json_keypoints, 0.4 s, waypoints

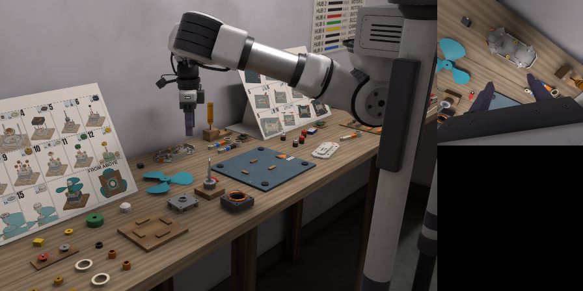R 781 11 99, -1 0 -100, 69 -72 -1, 70. Base. Camera -121 801 504, 66 -66 -36, -71 -70 0
{"arm": {"points": [782.9, 11.0, 218.6, 750.3, 43.1, 98.9, 812.5, -21.6, 98.3]}, "base": [0.0, 0.0, 0.000]}

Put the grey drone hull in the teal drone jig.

{"arm": {"points": [807.7, 28.1, 193.8, 762.5, 35.4, 74.1, 851.0, 20.1, 73.5]}, "base": [-0.7, -0.3, 0.000]}
